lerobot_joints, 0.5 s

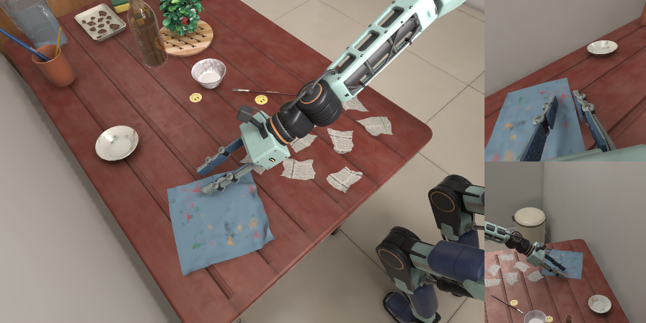R joints 6 77 61 97 -148 16 -102, 541 508 30, 33 75 -57, 92 -40 1, 38. Torso joints 251. Camera 221 645 636, 43 -31 -85, -64 -77 -4
{"j1.pos": 5.5, "j2.pos": 77.1, "j3.pos": 60.5, "j4.pos": 96.6, "j5.pos": -147.8, "j6.pos": 16.1, "j7.pos": -101.8, "grip.pos": 27, "t1.pos": 250.6}

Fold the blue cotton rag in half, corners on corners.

{"j1.pos": 5.8, "j2.pos": 79.6, "j3.pos": 61.4, "j4.pos": 95.7, "j5.pos": -147.5, "j6.pos": 16.8, "j7.pos": -104.4, "grip.pos": 22, "t1.pos": 249.7}
